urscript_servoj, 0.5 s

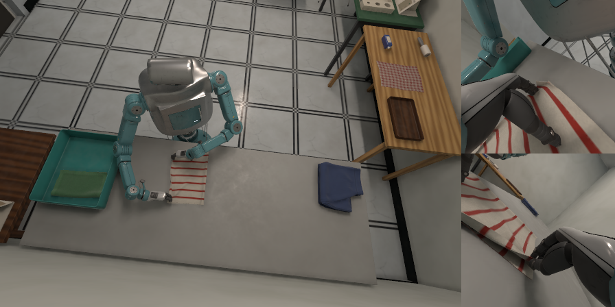R joints 26 37 -9 79 95 -65 -73, 530 -279 831, 24 35 -90, 44 79 42, 0, tips 17 42 123, 22 55 125, 5 53 124. L joints 55 8 -77 94 77 -65 -46, 302 -113 818, -4 -8 -100, 49 87 -9, 96, tips 15 12 123, 21 -104 125, 4 -104 126. Torso joints 291. Base. Camera 885 -111 2195, -33 21 -92, 41 91 6
servoj([0.4492, 0.6532, -0.1516, 1.3792, 1.6580, -1.1288, -1.2758]) # right
rq_move(255) # right
set_thumb([0.017, 0.042, 0.123]) # right
set_index([0.022, 0.055, 0.125]) # right
set_middle([0.005, 0.053, 0.124]) # right
servoj([0.9673, 0.1362, -1.3463, 1.6361, 1.3413, -1.1429, -0.7969]) # left
rq_move(0) # left
set_thumb([0.015, 0.012, 0.123]) # left
set_index([0.021, -0.104, 0.125]) # left
set_middle([0.004, -0.104, 0.126]) # left
set_torso([0.291])
set_base([0.000, 0.000, 0.0000])

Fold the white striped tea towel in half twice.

set_thumb([0.017, 0.056, 0.118]) # right
set_index([0.021, 0.045, 0.121]) # right
set_middle([0.005, 0.049, 0.122]) # right
servoj([0.9608, 0.1330, -1.3417, 1.6243, 1.3541, -1.1382, -0.8111]) # left
set_thumb([0.016, 0.007, 0.124]) # left
set_index([0.021, -0.106, 0.124]) # left
set_middle([0.004, -0.106, 0.126]) # left
